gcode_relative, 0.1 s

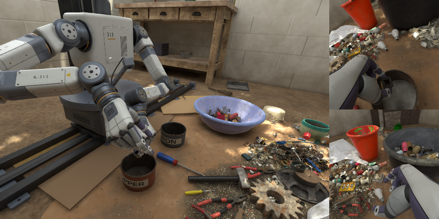R 556 -335 317, 53 41 -74, 61 -79 0, 40, tips 15 9 125, 15 84 125, 6 44 74, -10 40 66, -22 39 60. L 426 -223 145, -2 -23 -97, -92 38 -7, 11, tips 14 -28 124, 15 -63 125, 6 -45 62, -10 -43 56, -22 -41 51. Base. Camera 764 -627 577, -45 79 -42, 86 51 5

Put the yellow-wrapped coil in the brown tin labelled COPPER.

T1 G91 G1 X0.0 Y0.0 Z0.0 A0.0 B0.0 C0.0 S39.4
T2 G91 G1 X-1.0 Y-0.2 Z-0.5 A0.0 B0.0 C0.0 S0.0
